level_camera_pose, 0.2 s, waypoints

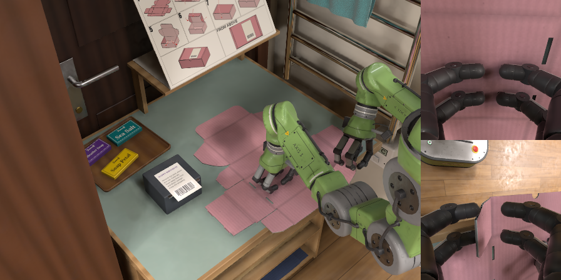R 346 1101 979, -23 84 -49, -68 -50 -54, 22, tips 18 -19 131, 18 19 131, -18 19 130, -18 -21 131. L 140 1143 963, 0 100 1, -78 0 -62, 14, tips 18 16 127, 18 -14 127, -18 -14 127, -18 14 127. Base. Camera 1140, -3 71 71, 100 4 0
R587775495477584451432450446022t500500500i500500500m500500500r500500500 L535786491500600501422500438014t500500500i500500500m500500500r500500500 B500500500

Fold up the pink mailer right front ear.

R580771490483588455429457444022t500501499m500500501r500502500 L535788490500600500422500438021t500503503i500496503m500497502r500504503
